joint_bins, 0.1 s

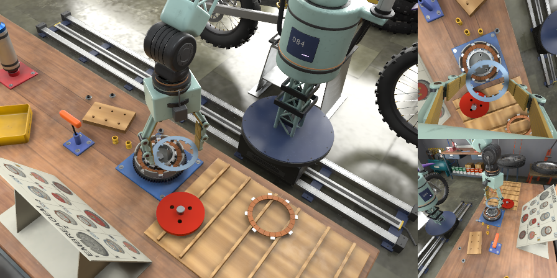R joints 0 52 85 3 44 -63, 926 10 117, 0 3 -100, -87 49 2, 128. Torso joints 167. Base. Camera 1454 472 960, -55 -37 -75, -61 79 6

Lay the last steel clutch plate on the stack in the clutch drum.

130 129 127 125 128 128 178 128 128 128 128
